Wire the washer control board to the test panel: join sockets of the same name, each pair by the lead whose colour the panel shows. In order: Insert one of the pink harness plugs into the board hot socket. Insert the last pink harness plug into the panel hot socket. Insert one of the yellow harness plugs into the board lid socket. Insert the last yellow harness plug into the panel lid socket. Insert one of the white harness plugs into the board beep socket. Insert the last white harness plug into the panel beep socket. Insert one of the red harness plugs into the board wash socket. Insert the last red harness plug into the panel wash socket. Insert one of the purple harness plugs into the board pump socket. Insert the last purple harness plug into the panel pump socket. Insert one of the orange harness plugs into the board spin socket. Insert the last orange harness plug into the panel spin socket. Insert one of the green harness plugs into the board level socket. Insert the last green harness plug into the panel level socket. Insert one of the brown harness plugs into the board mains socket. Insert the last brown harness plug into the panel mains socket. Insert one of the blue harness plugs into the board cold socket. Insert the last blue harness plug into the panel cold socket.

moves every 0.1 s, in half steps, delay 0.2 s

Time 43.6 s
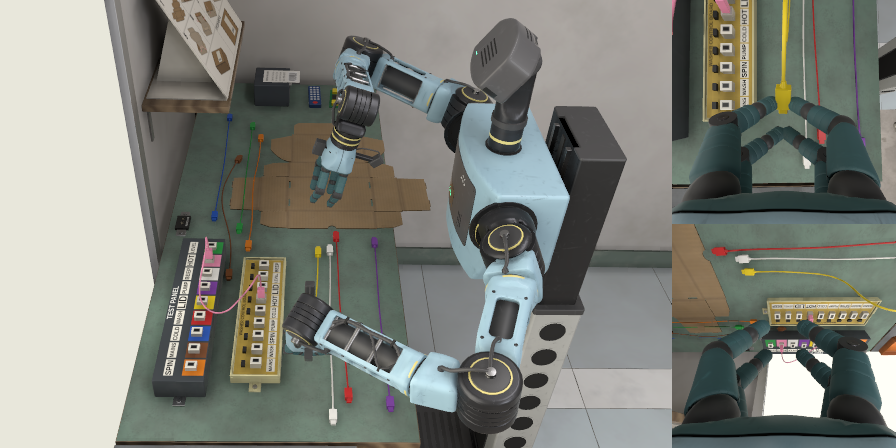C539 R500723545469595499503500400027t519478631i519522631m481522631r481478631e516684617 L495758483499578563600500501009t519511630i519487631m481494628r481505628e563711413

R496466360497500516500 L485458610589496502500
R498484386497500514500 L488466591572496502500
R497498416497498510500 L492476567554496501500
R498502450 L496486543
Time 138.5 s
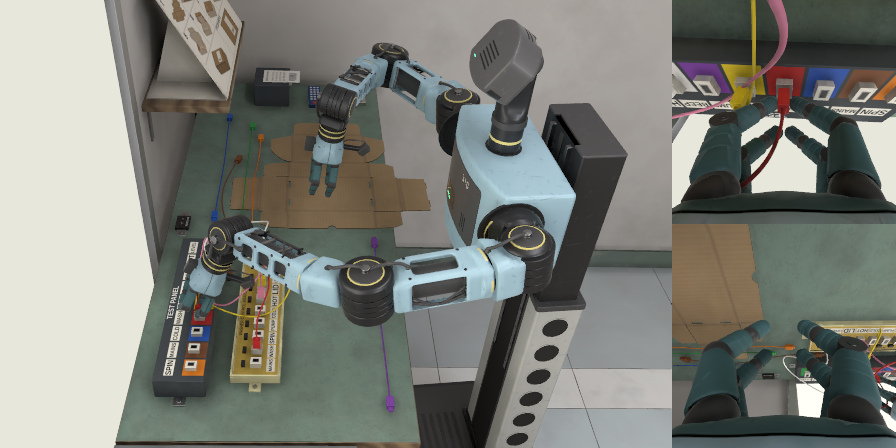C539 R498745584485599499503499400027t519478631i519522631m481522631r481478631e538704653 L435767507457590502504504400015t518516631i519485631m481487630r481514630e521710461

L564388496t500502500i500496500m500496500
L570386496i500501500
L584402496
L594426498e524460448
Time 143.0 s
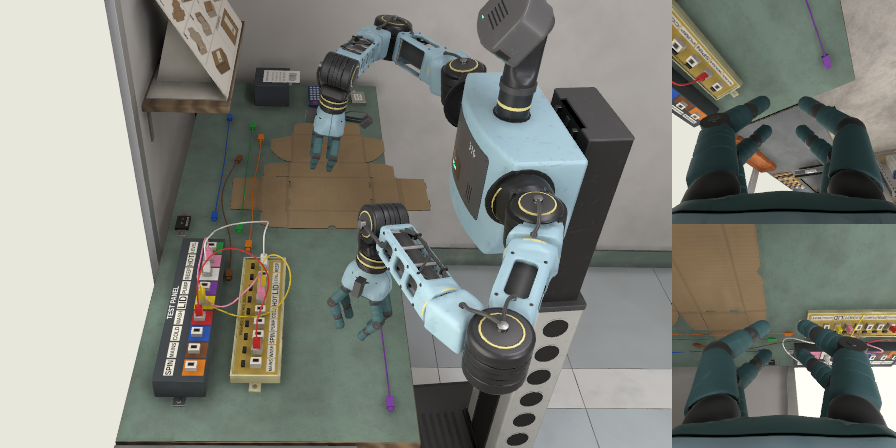C539 R499727583485599499503499400027t519478631i519522631m481522631r481478631e538686653 L518743472486598487590507456029t518523631i519478631m481478631r481522631e563687413

L586632456496440492500
L580606462496452494500
L566578470496464496500
L542546482498478498500
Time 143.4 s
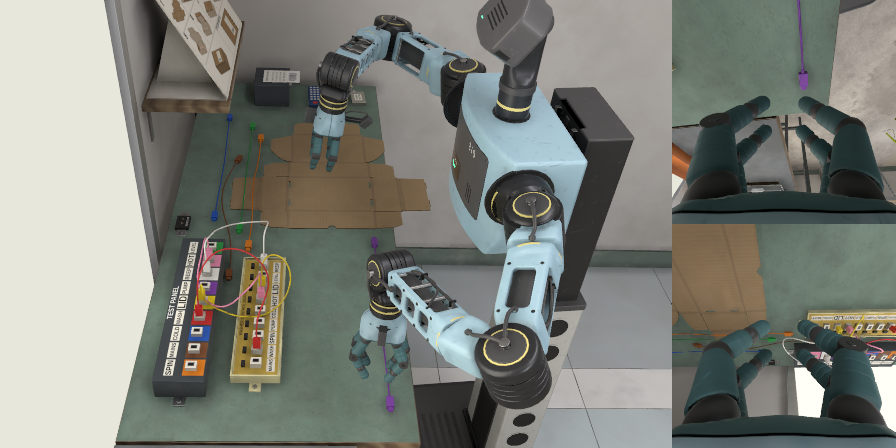C539 R499727583485599499503499400027t519478631i519522631m481522631r481478631e538686653 L531768464498598482600501493029t518523631i519478631m481478631r481522631e571694411

L522524492
hold
hold
hold
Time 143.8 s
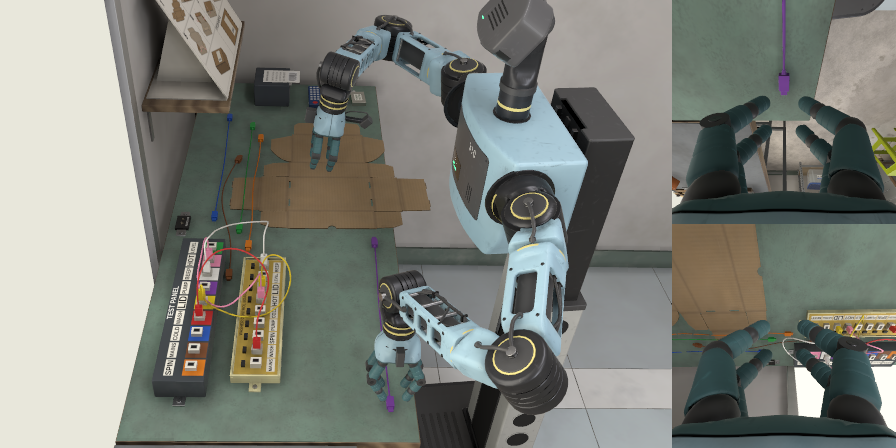C539 R499727583485599499503500400027t519478631i519522631m481522631r481478631e538686653 L537773462500598481600500502029t518523631i519478631m481478631r481522631e574695410

hold
L500518498498500500500t500497499i500504499m500504499r500496499
L500534496t500494498i500510497m500509497r500490497
L500556492498498500500t500497499i500504499m500503499r500496499
L500568490498498500500t500501501i500498501m500498501r500502501
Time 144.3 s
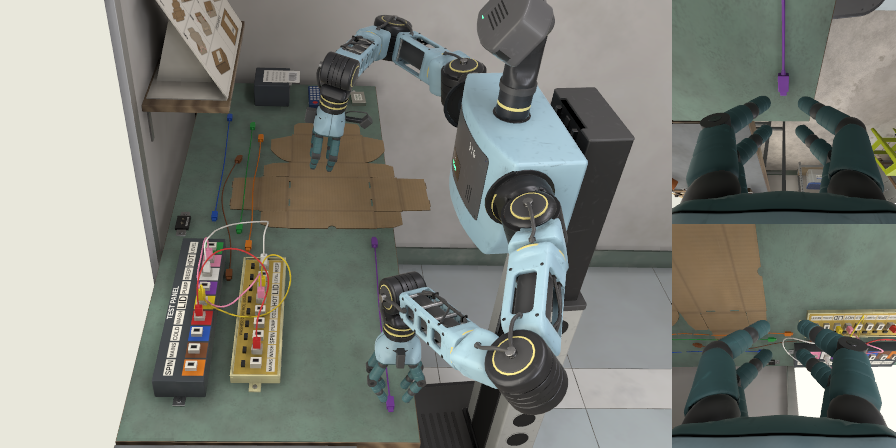C539 R499727583485599499503500400027t519478631i519522631m481522631r481478631e538686652 L537774462500598481600500503026t518521631i519479631m481480631r481521631e574695410

L500562490
L502548492t500497501i500503501m500502501r500497501
L502530496t500495500
Lt500494500
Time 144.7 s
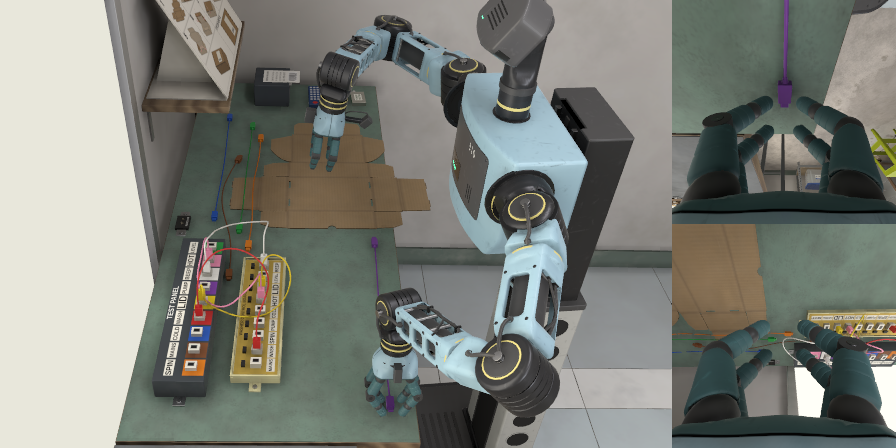C539 R498727583485599499503500400027t519478631i519522631m481522631r481478631e538686653 L536784460501598480600500504024t518521631i519480631m481480631r481519631e571698412

L502508500t500495500i500505500m500504500r500495500
Lt500495500m500504500
Lm500504500
L502506498t500494497i500510496m500507497r500492496
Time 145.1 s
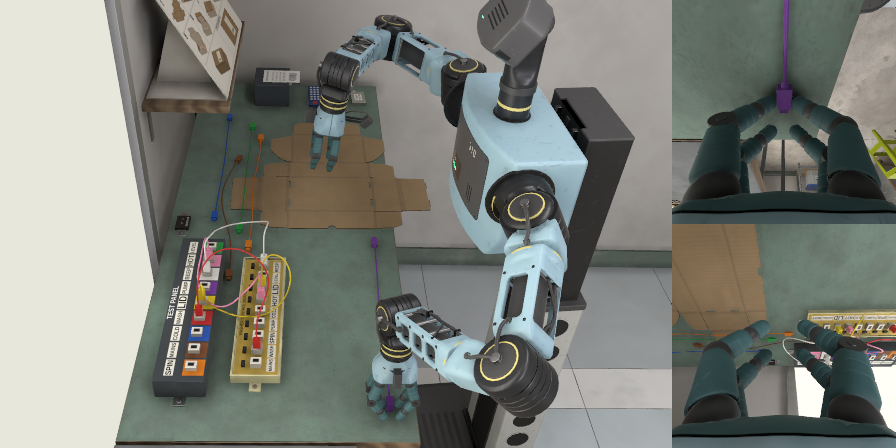C539 R499727583485599499503500400027t519478631i519522631m481522631r481478631e538686653 L536786460501598480600500504014t518515632i519485632m481486631r481513631e571699412

L502494498t500485492i500524488m500520490r500479489
L502478500t500479489i500533481m500528483r500471482
L498448504502500500500t500484492i500527485m500518489r500481489
R504500498 L492426512510500500500t500491497i500518492m500509496r500491496
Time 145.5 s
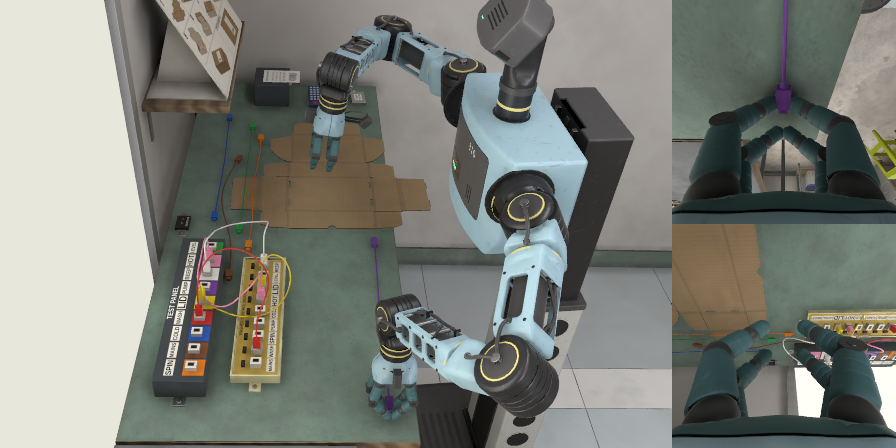C539 R498727583485599499503500400027t519478631i519522631m481522631r481478631e538686652 L536786460501598480600500504009t518512630i519486631m481493628r481505628e571699412

R504498484500498502500 L476418526526500502500t500492497i500516493m500507497r500493497
R504494462500498506500 L460420544546498504500t500490496i500519491m500510495r500490495
R506484422500496510500 L442430562566498504500t500487494i500522489m500513493r500487493
R508476388500496514500e406492420 L428438576580496506500t500486494i500524488m500515492r500485492
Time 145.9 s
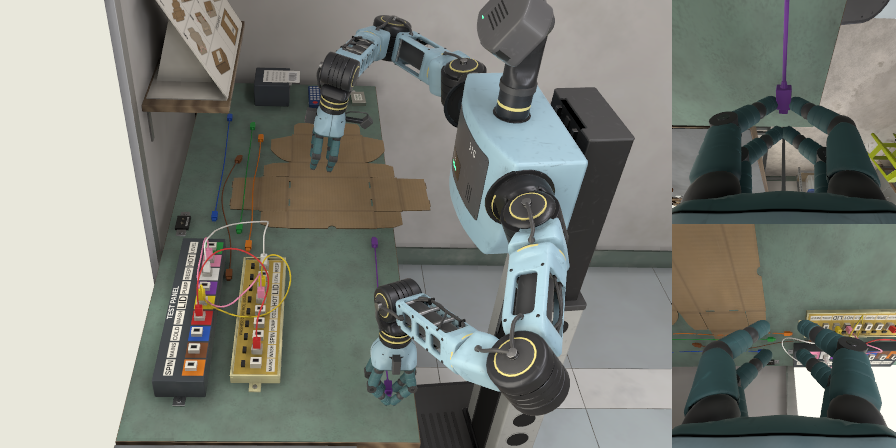C539 R499727581485599499503500400027t519478631i519522631m481522631r481478631e536686651 L533773464500600491600500504010t518512630i519487631m481493628r481505628e576694410

R510470358498496516500e388484388 L418444584590496508500t500484493i500526486m500517490r500483490
R510468342498494518500 L412446588594494508500t500483492i500528484m500519489r500481488
R512466334498494518500e398464352 L412448588596494510500r500482489
R514466330498494520500e414450340 L410446590596494510500i500527485
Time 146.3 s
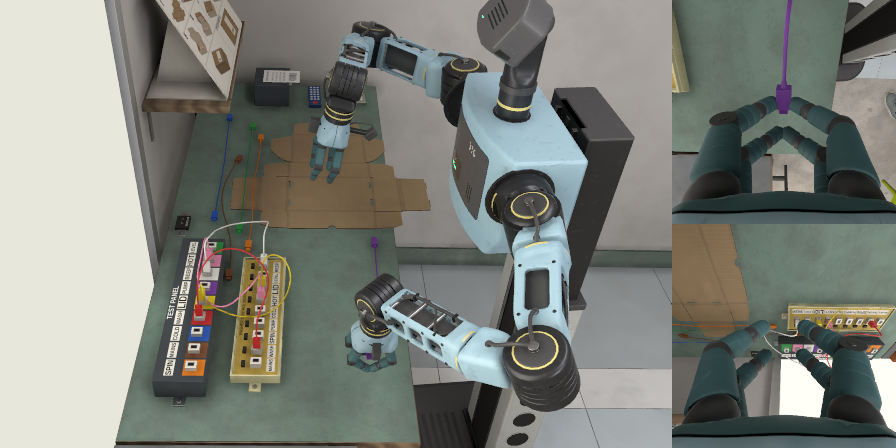C539 R499722562477597499505500400027t519478631i519522631m481522631r481478631e520685637 L522764477498594535600500506009t518512630i519487631m481493628r481504628e578692409

R514466330498494520500e434444334 L410448590596494510500t501484492m500518489
R514468332496494520500e454450334 L410450590594492510500
R510478338496494520500e474458336 L412454588592492510500
R508488348496494518500 L416456584586492510500
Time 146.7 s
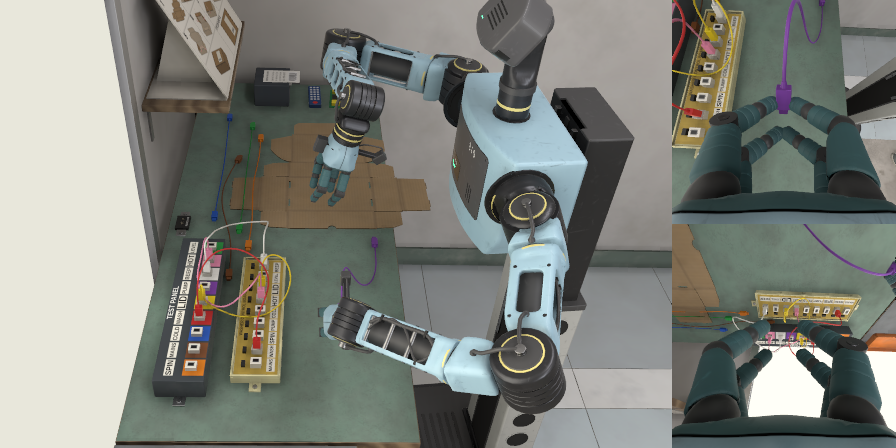C539 R500716535467594498508501400027t519478631i519522631m481522631r481478631e507677610 L508755492495564576600500507009t519512630i519487631m481494628r481504628e572696411

R504498376496494516500 L432466570572492508500i500528484m500519489r500482488
R502504410 L450474554554494506500e472572534
R500506448 L472486534534494504500
R500504478498498504500 L488494520
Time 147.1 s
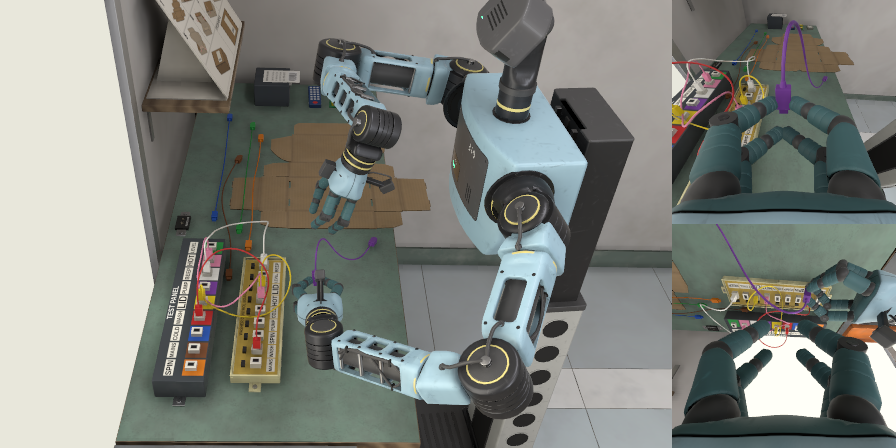C539 R501715513459591497511501401027t519478631i519522631m481522631r481478631e506673589 L496748504490529595599500510009t519512630i519487631m481494628r481504628e564707416

L496498510
Lt499488495i500522489m500512493r500488493
Lt499494498i500514494m500505498r500496498
R502502502
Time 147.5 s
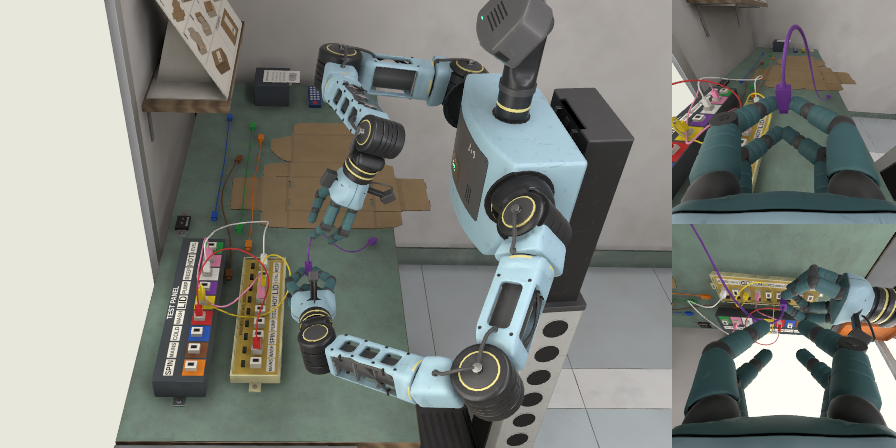C539 R501715510458591496512501401027t519478631i519522631m481522631r481478631e506673586 L495747507489521597599500512009t519512630i519487631m481493628r481504628e564710418

Lt500493498r500495498
Lt500492497
L502500504
R502500506 L502502506
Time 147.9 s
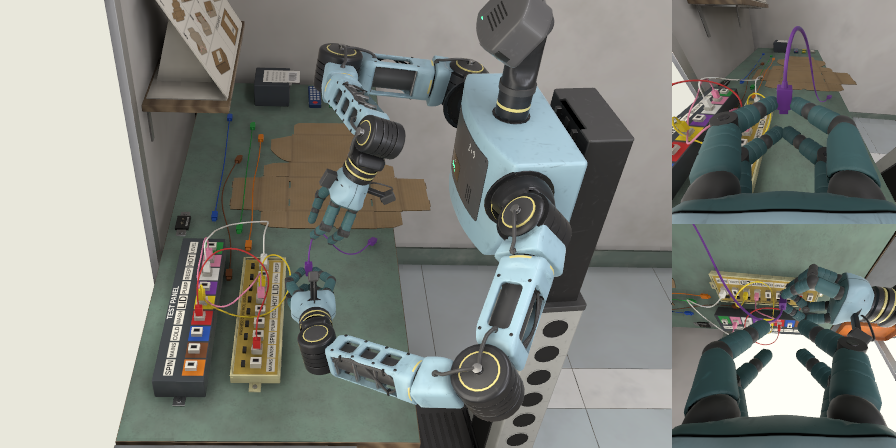C539 R501715510458591496512501401027t519478631i519522631m481522631r481478631e506673586 L494747506488521597599500512010t518513631i519487631m481493628r481505628e564710418

hold
L502502504
hold
R502502502
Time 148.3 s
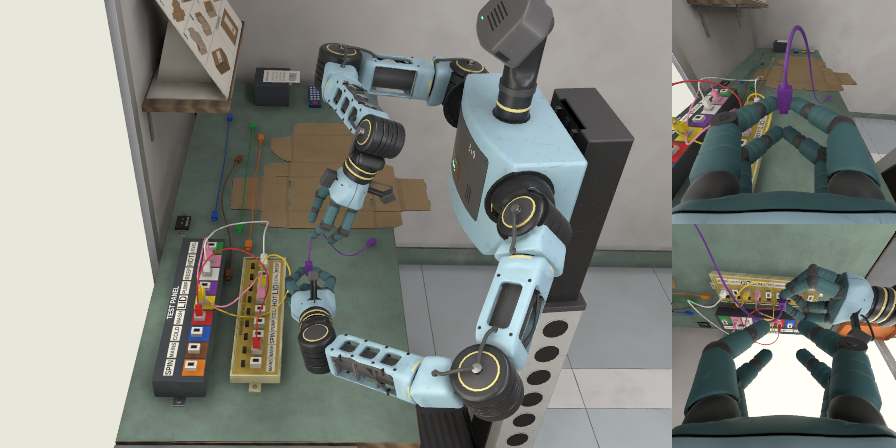C539 R501715510458591495512501401027t519478631i519522631m481522631r481478631e506673587 L494747507488521597599500512010t518513631i519487631m481493628r481505628e564711418

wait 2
R494518504498500500500t500503499i500495499m500496499r500504499
R484538504t500508497i500487495m500488496r500512496
R470566504496502500500t500504499i500494498m500494499r500506499
R460586502496502500500t500508498i500487496m500487496r500513496
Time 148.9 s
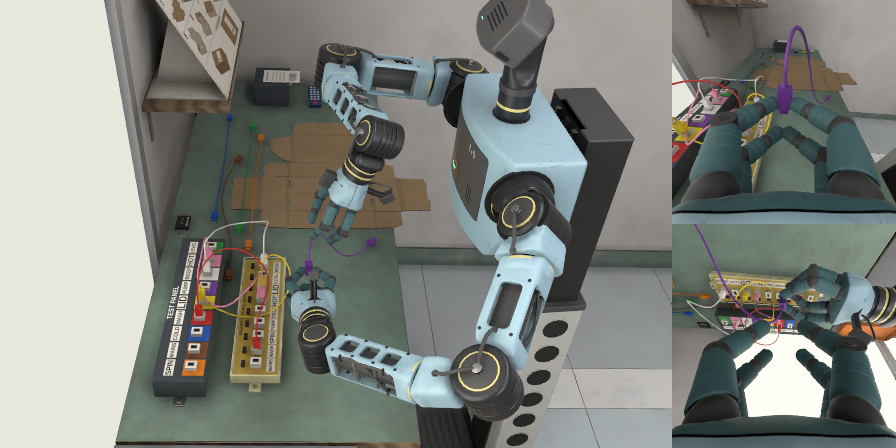C539 R500717510458591495512500401020t519481630i519518630m481519630r481482630e506675587 L495747507488521597599500512010t518513631i519487631m481493628r481505628e564711418

R458594502496502500500t500497502i500506502m500505502r500495502
R462588500
R472568500
R482548500t500504500i500498501m500498501r500502501 L502500502
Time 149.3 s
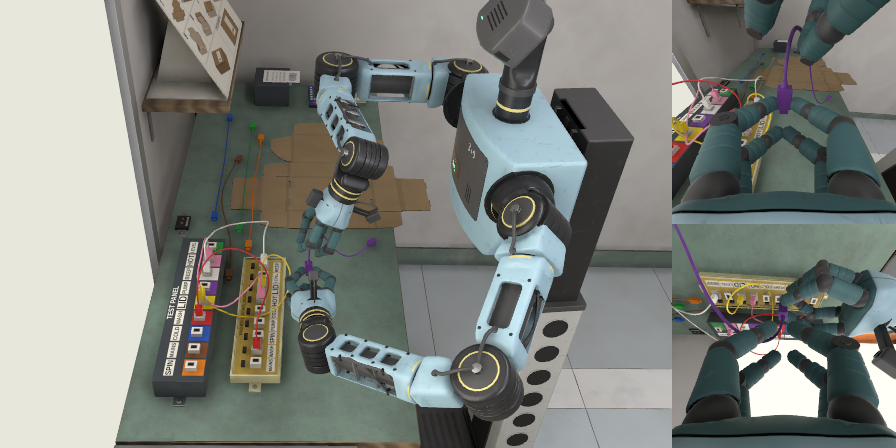C539 R494729510458591494511499401012t519484630i519513629m481513629r481487629e506680589 L494747507488521597599500512010t518513631i519487631m481493628r481505628e564711418

R490528502t500505500i500497501m500496501r500504501
R496516502t500505500
Rt500504500i500496500m500495500r500505500
R500504502t500504500i500495500m500495500
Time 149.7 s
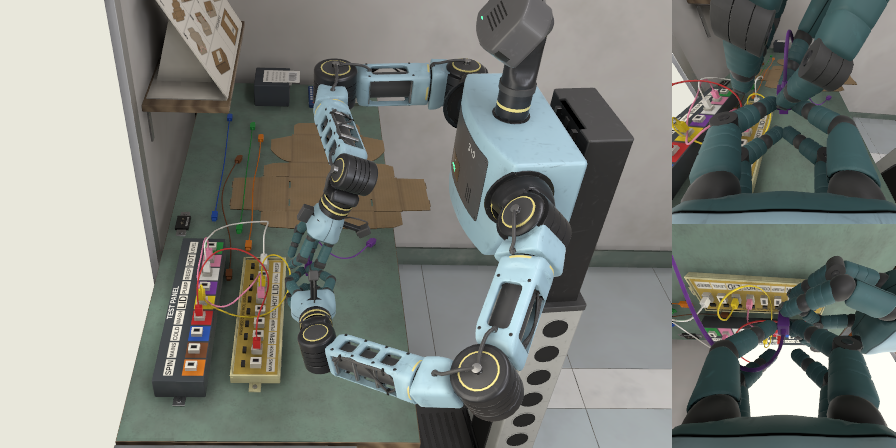C539 R491737510458591494511498401014t519486631i519515631m481515631r481485631e505684589 L494747507488521597599500512010t518513631i519487631m481493628r481505628e564710418

Rt500504499i500494498m500493498r500507498
Rt500513494i500480491m500480491r500519491 Lt500494498i500510496m500504498r500496498
Rt500521489i500469482m500471482r500530482 Lt500498500i500503499m500501500r500499500
Rt500519490i500472484m500477486r500523486 L502500498t500501500i500499500m500499500r500501500
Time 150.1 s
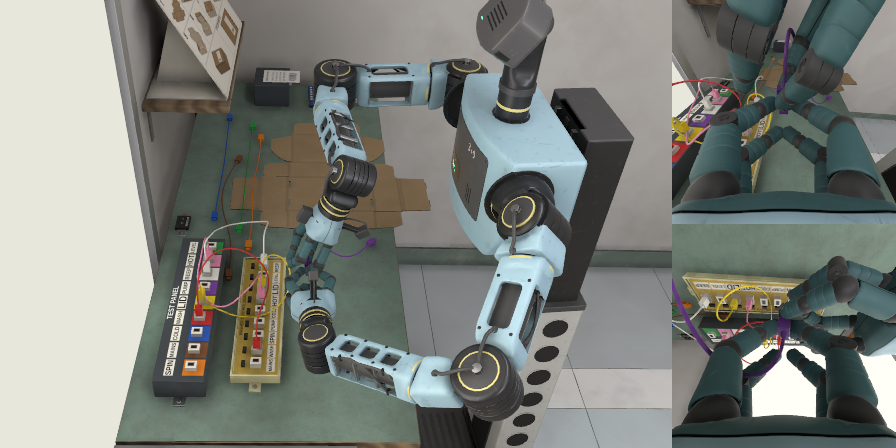C539 R490737510458591494511498401007t519489631i519512631m481507629r481493629e505685589 L494747507488521597599500512010t518513631i519487631m481493628r481505628e564710418

Rt500517492i500475486m500480488r500520488 L504498482t500503500i500497500m500497500r500503500e512504498
Rt500515493i500476488m500482490r500518490 L506494464498502504500t500505500i500495500m500495500r500505500e522502494
Ri500477488m500483490r500517490 L508488440490504510500t500507500i500493500m500492501r500511501e530492486
Rt500514494i500478489m500484491r500516491 L510486424480508520500t500505500m500491502r500511502
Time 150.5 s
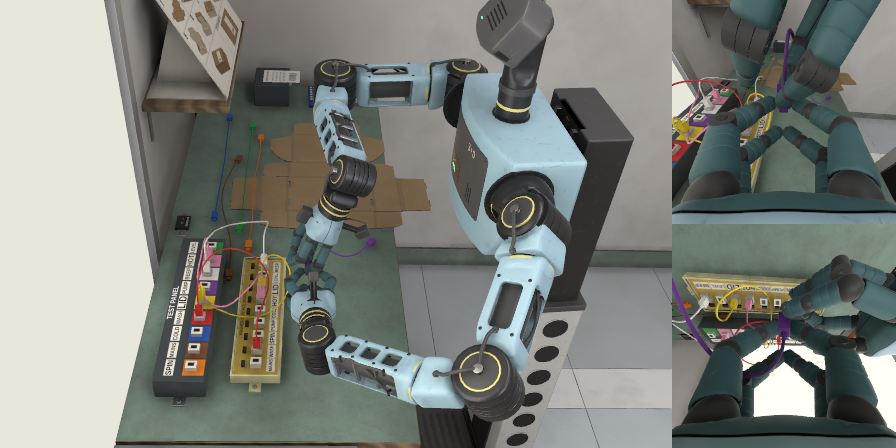C539 R490737510458591494511498401006t519489630i519511631m481505629r481495629e505685589 L494747505488521597599500512015t518515631i519484631m481491629r481507628e564711418

Ri500479489m500485491 L510488424464514534500t500504500m500491502r500510502
R502504502t500517492i500474486m500480488r500520488 L508492432452520546500r500507501
R496518504t500526484i500462472m500468475r500532475 L506494444444524554500m500496501r500505501
R488540506500502500500t500531479i500457464m500462467r500537467e500512500 L504496450438526556500
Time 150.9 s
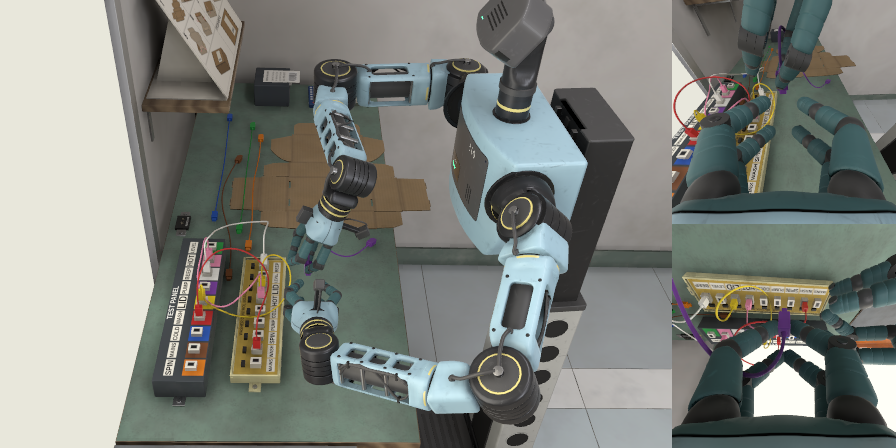C539 R490737510458591494511498401006t519489630i519511631m481505629r481495629e505685589 L496745493490534593598517504028t518522631i519478631m481480631r481519630e570706414

R470572506500506500500i500456463m500462466r500537466e502526494 L504496452436532556500
R452600506502508500500e504540490 L504496452436536554500m500499500
R426612506502510500500e504544484 L504498452436542550500
R406612508502510500500 L504498452436546548500
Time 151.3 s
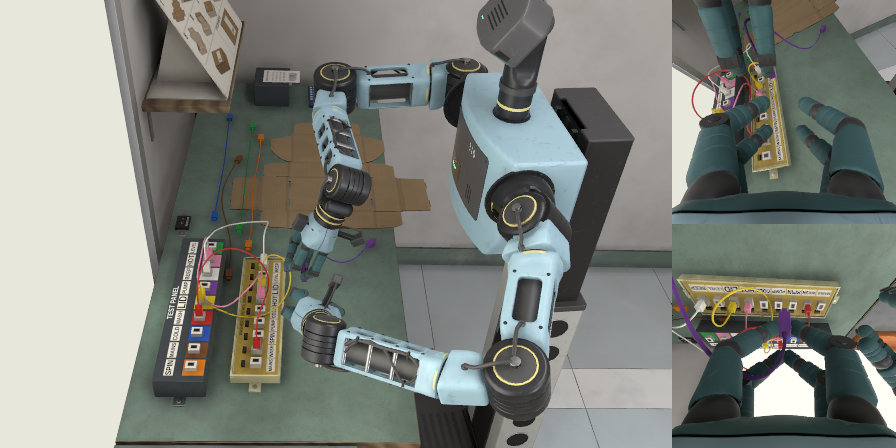C539 R486746510458591495508499400005t519490630i519511631m481505629r481496628e506688589 L496745484489561579588543479028t518522631i519478631m481479631r481522631e572699412

R400598506 L504498454436548544500
R406580504500506502500 L504498454436550542500
R426558504 L506498454436554536500
R448540504 L506498454434556532500
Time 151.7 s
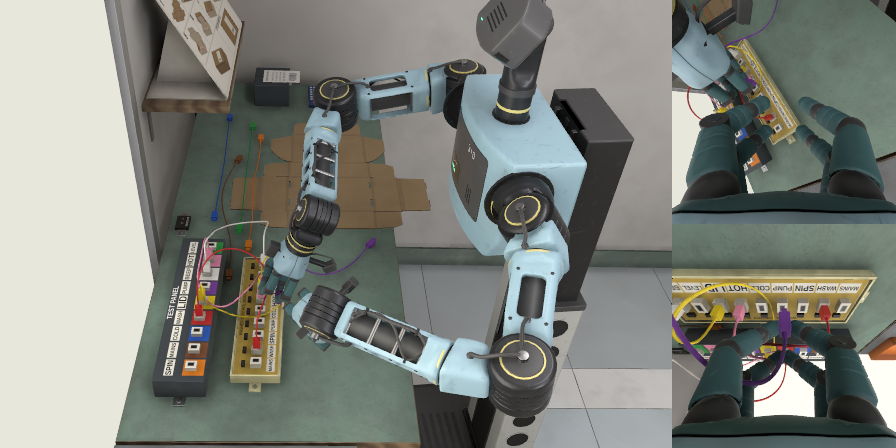C539 R473761510459591498504500400005t519490630i519511631m481505629r481496628e506694586 L497745477489579560568550447028t518522631i519478631m481478631r481522631e572697411

R472524504 L504498454434558524500e472486506
L504500456434560520500e466490510
L504500458436560516500
L504502462440558514500
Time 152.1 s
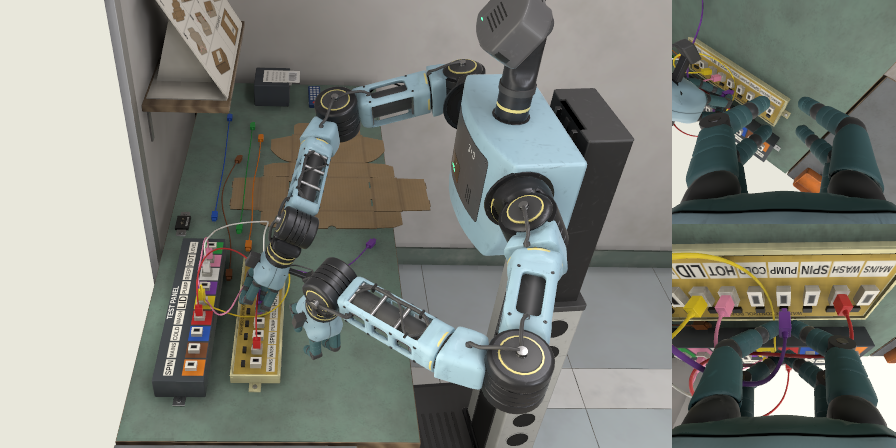C539 R465767511458591499503500400005t519490630i519511631m481505629r481496628e507698583 L497745467487595528535531412028t518522631i519478631m481478631r481522631e569694411

L504500468450548510500
L504502478462536506500
L504502488478520504500
L502502496488510502500
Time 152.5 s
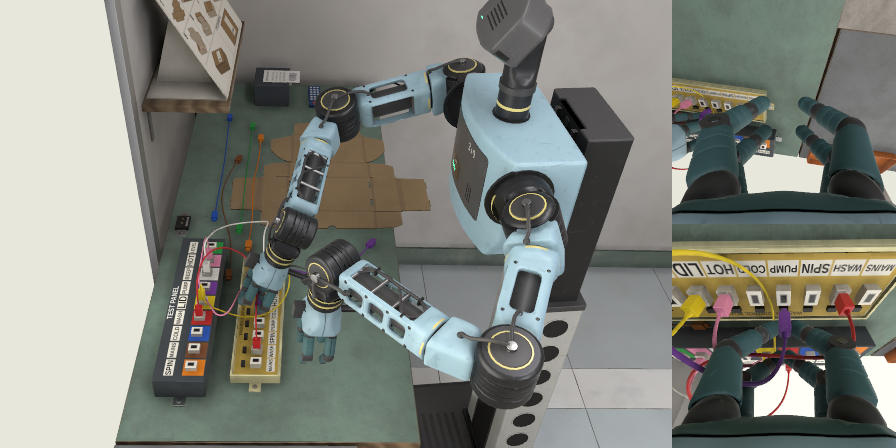C539 R464768511458591499503500400005t519490630i519511631m481505629r481496628e507698583 L498745461486599504507505400028t518522631i519478631m481478631r481522631e566694412

L502500500
hold
hold
hold
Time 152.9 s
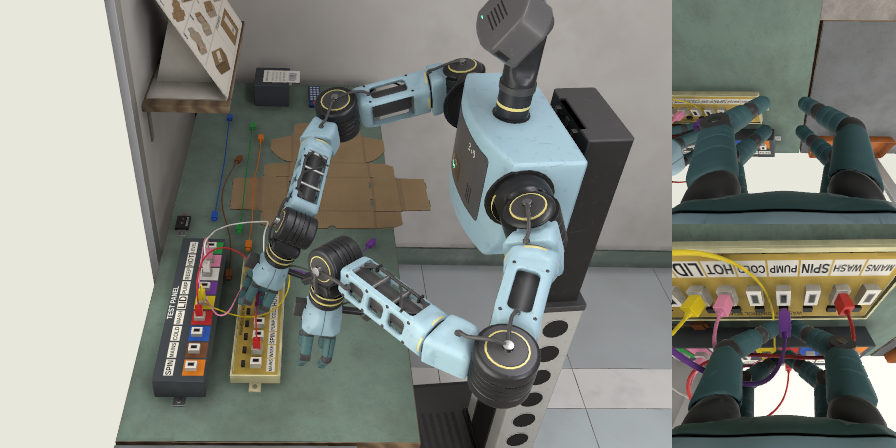C539 R464768511458591499503500400005t519490630i519511631m481505629r481496628e507698583 L498745460485599499502500400028t518522631i519478631m481478631r481522631e566694412

R500514504496498498500
R500526506492496496500
R500530506490496498500
R500526504
R500522504496498500500
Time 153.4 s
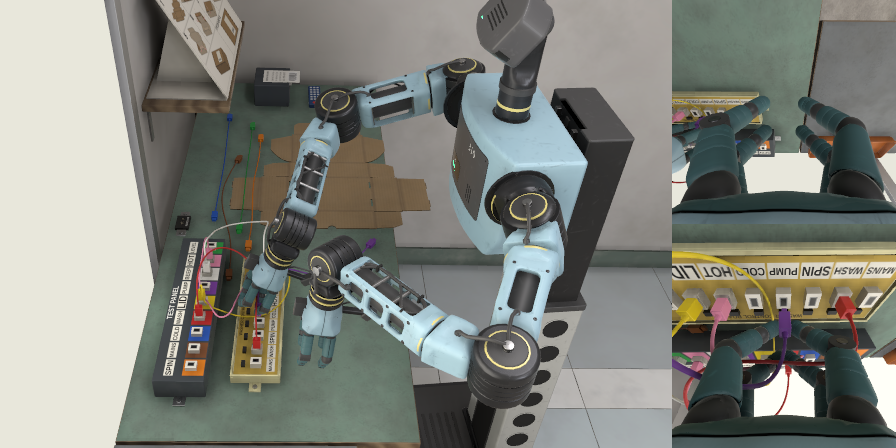C539 R464770511459591496504498400005t519490630i519511631m481505629r481496628e508699584 L498745460485599500502500400028t518522631i519478631m481478631r481522631e566694412

R502520502
R502520502
R502518502
R502520504
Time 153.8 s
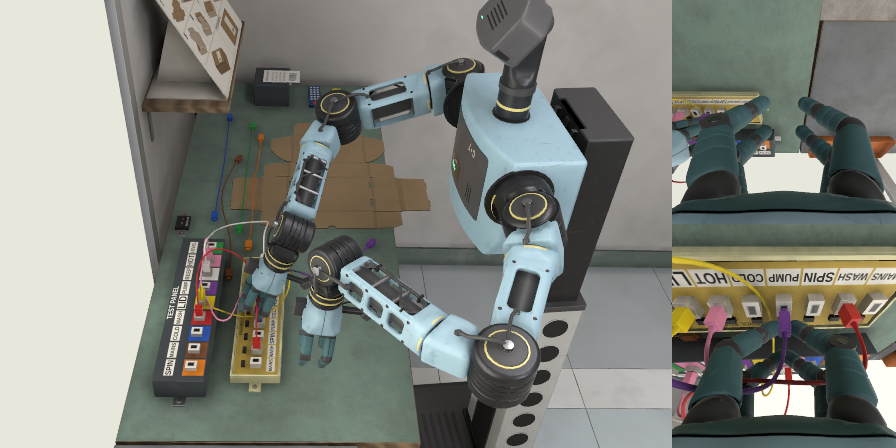C539 R464773511459591494505495400004t519491629i519511631m481505629r481496628e508701585 L498745460485599500502500400028t518522631i519478631m481478631r481522631e566694412

R502522504
hold
R500520504
hold
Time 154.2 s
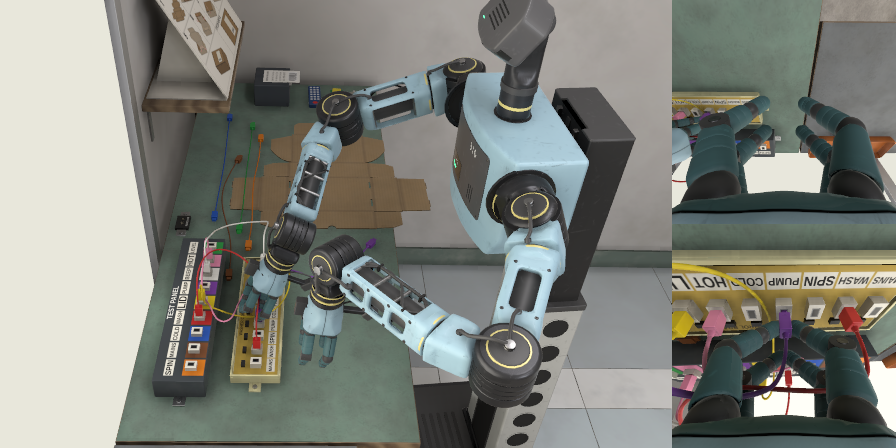C539 R464774511459591493505495400004t519491629i519512631m481505629r481496628e508702585 L498745460485599499502500400028t518522631i519478631m481478631r481522631e566694413

L500502502
hold
hold
hold
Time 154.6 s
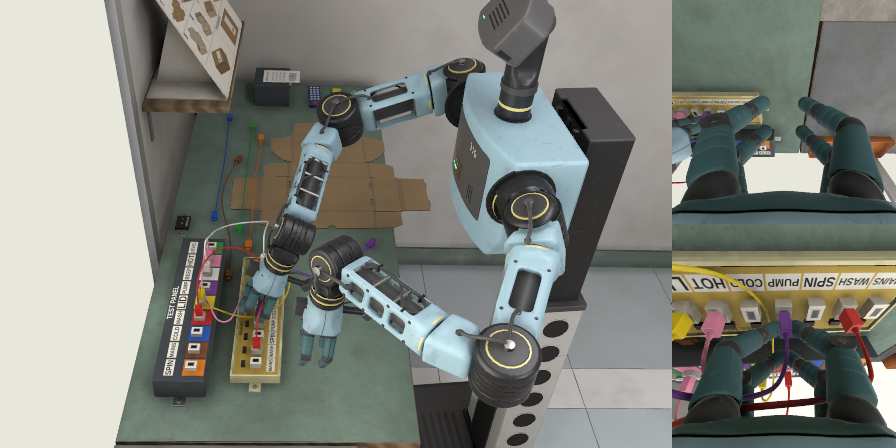C539 R464775511459591493505495400004t518491629i519512631m481505629r481496628e508702585 L498745460485599500502500400028t518522631i519478631m481478631r481522631e566694413

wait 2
R500526506
R500536506
R500536506
R500528506
R500516504
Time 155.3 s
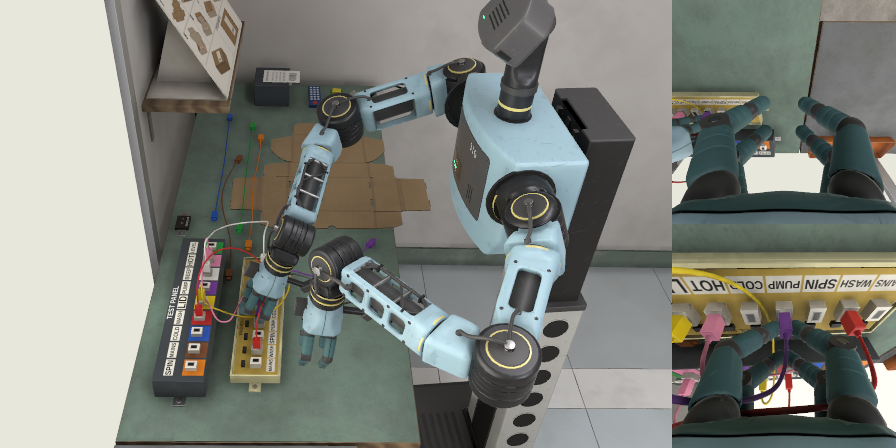C539 R464776511459591493505495400004t518491629i519512631m481505629r481496628e508703585 L498745460485599500502500400028t518522631i519478631m481478631r481522631e566694413

R500504502
R500502502
hold
hold
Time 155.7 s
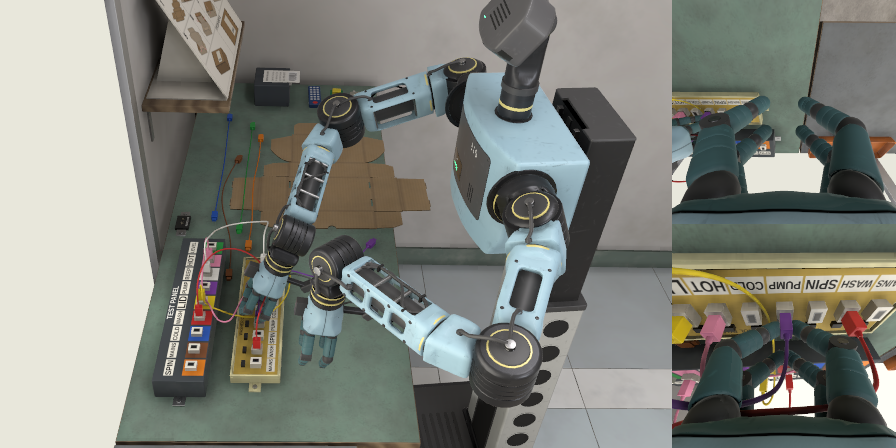C539 R464776511460591493505495400004t518492629i519512631m481505629r481496628e508703585 L498745460485599500502500400028t518522631i519478631m481478631r481522631e565694413

hold
hold
hold
R500506502t500526484i500458467m500466471r500534471
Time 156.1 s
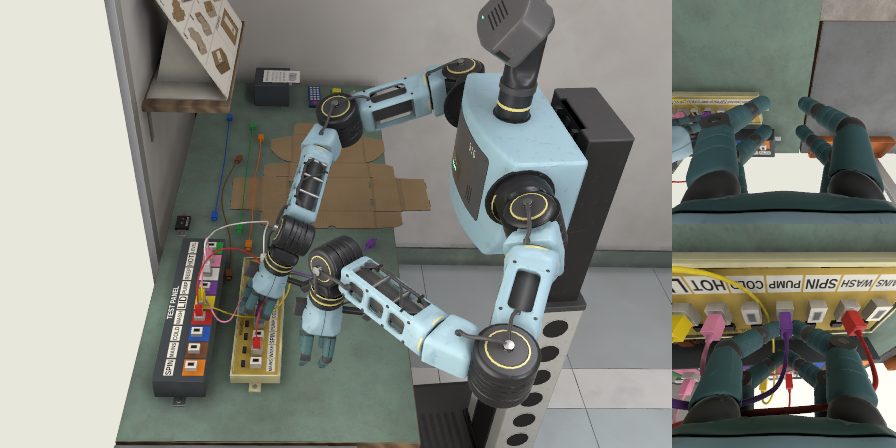C539 R464776511459591493505495400004t519492629i519512631m481505629r481496628e508703585 L498745460485599500502500400028t518522631i519478631m481478631r481522631e566694413

Rt500513494i500473485m500481488r500518488
R502500504t500497501i500496497m500504500r500496500
R506490504t500491502i500506500m500513502r500487502
R516470506t500490502i500506500r500485503
R526446508t500490502i500507500m500511502r500484503e488466516
R540420508i500507500m500509501r500486501
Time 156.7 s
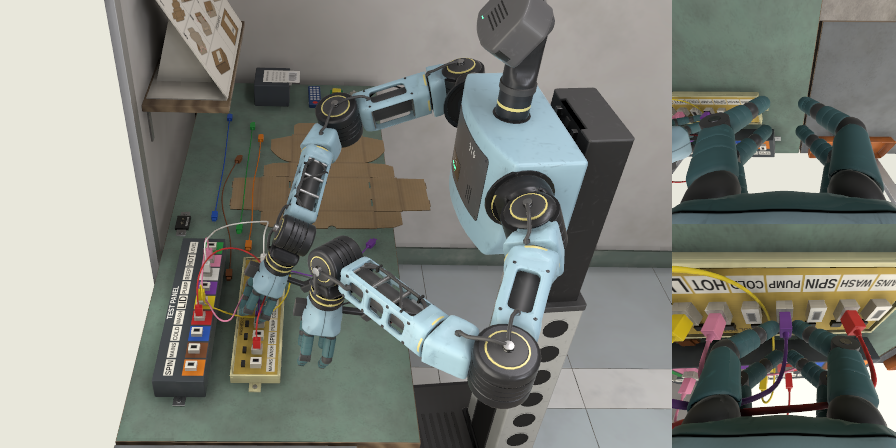C539 R465774511459591494505495400016t519484631i519516631m481513630r481486630e508702586 L497745460485599500502500400028t518522631i519478631m481478631r481522631e566694412

R548400510t500497500i500504500r500494500
R558388510r500499500
R566386510r500502500
R582402510r500502500
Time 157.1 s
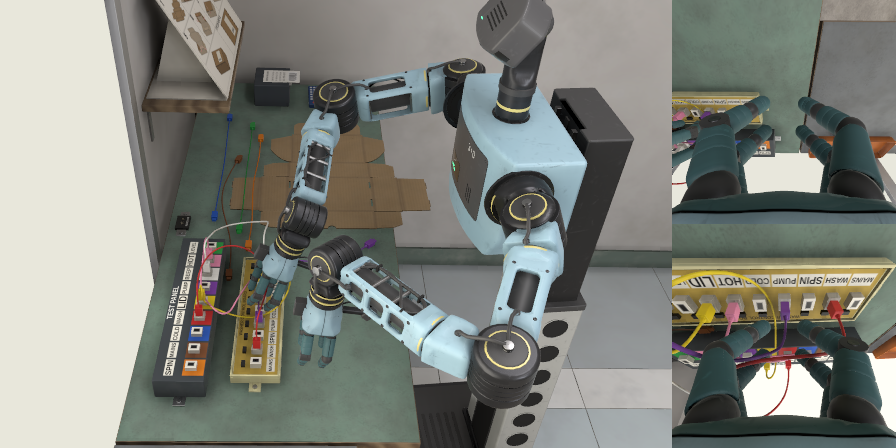C539 R472760512459591493505495400027t519478631i519522631m481522631r481476631e506695590 L498745460485599500502500400028t518522631i519478631m481478631r481522631e566694412

R592424510
R588454508r500501500e498472504
R574476506
R548492504
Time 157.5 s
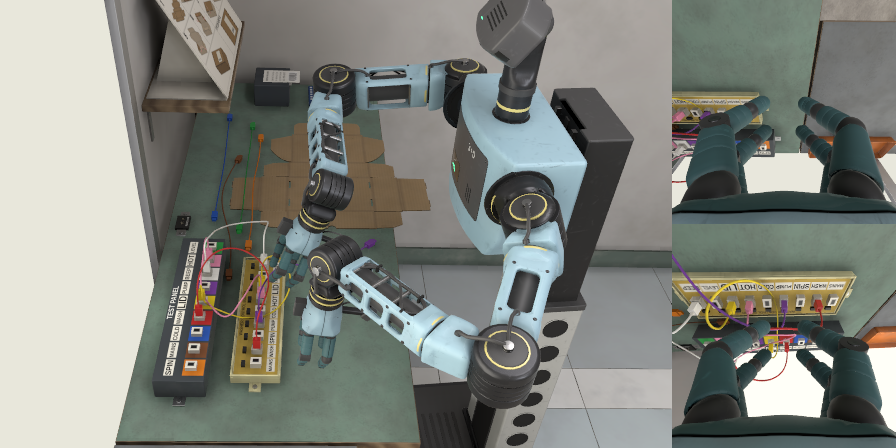C539 R484746513459591493505495400027t519478631i519522631m481522631r481477631e505689594 L498745460485599500502500400028t518522631i519478631m481478631r481522631e566694412

R526500504
hold
hold
hold
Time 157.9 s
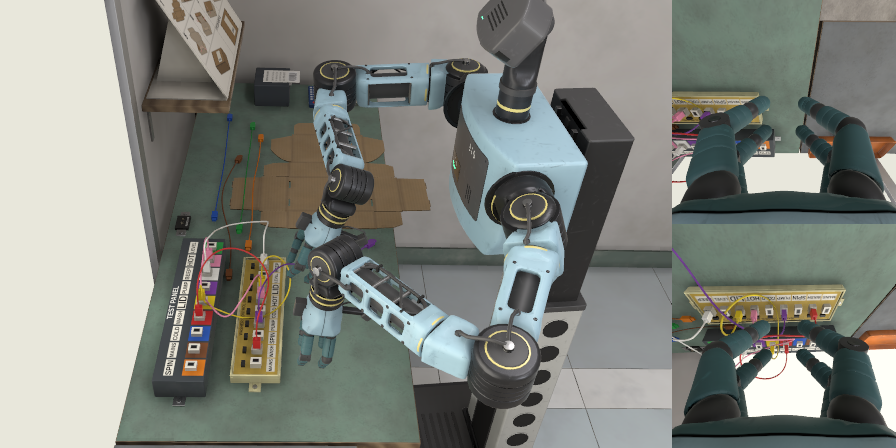C539 R490745514459591493505495400027t519478631i519522631m481522631r481478631e505688593 L498745460485599500502500400028t518522631i519478631m481478631r481522631e566694412

hold
B500500496
B500500482
B500500464
B500500448
B500500439
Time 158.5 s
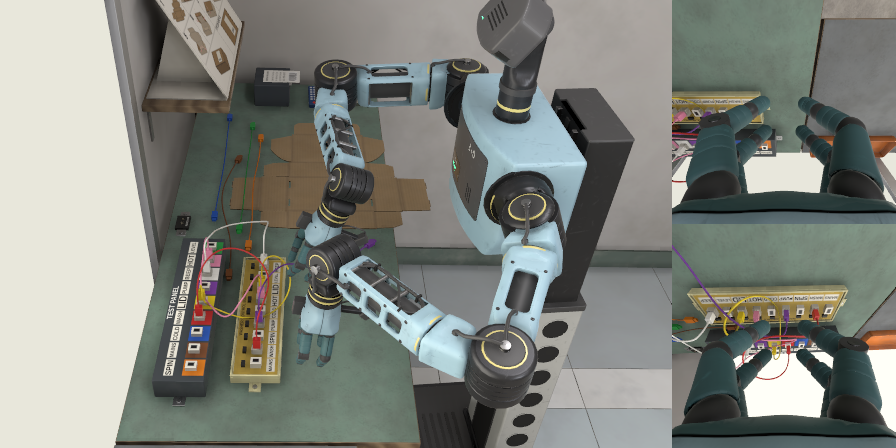C539 R490745516459591494503495400027t519478631i519522631m481522631r481478631e506688595 L496745462485599500500500400028t518522631i519478631m481478631r481522631e563694413

B500500438
B500500444
B500500456
R504500499 B500500474
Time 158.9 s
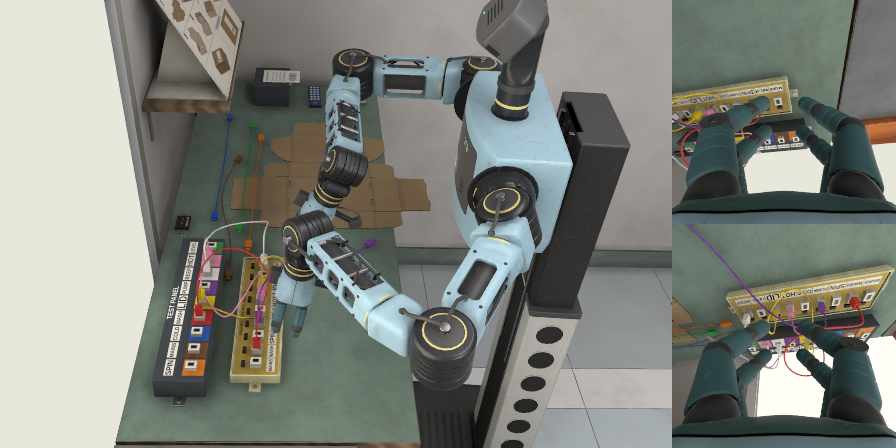C539 R488745537459591502484495401027t519478631i519522631m481522631r481478631e520688613 L484745483485599503482500402028t518522631i519478631m481478631r481522631e538694423

hold
hold
hold
hold
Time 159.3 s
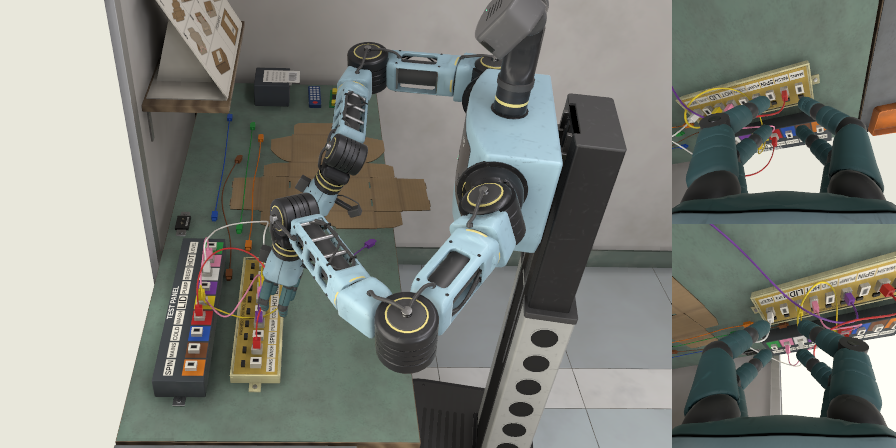C539 R488745544459591505478495403027t519478631i519522631m481522631r481478631e524688616 L480745490485599504475500403028t518522631i519478631m481478631r481522631e533694426

hold
R514502515495512497500
R531500529492528494500
R557500555484554488500
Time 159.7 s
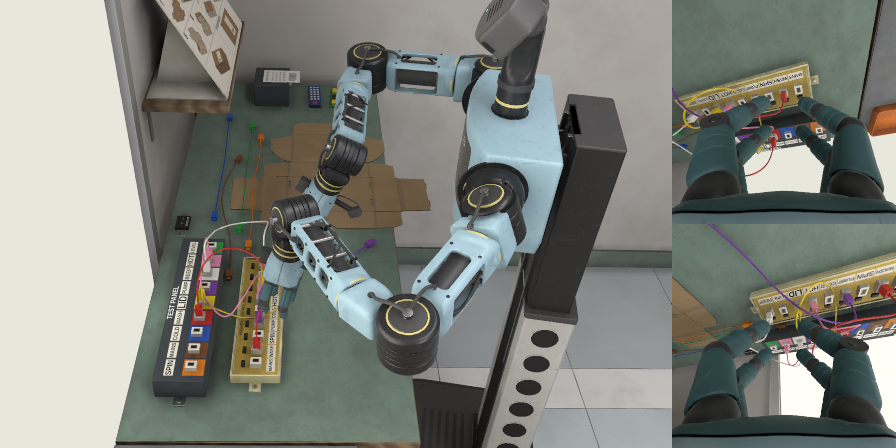C539 R488745544459591505478495403027t519478631i519522631m481522631r481478631e524688616 L480745490485599504475500403028t518522631i519478631m481478631r481522631e533694426

R580502579479578483500
R598508599474598480500
R607516609475610478500e547528595
R609534608479618479500
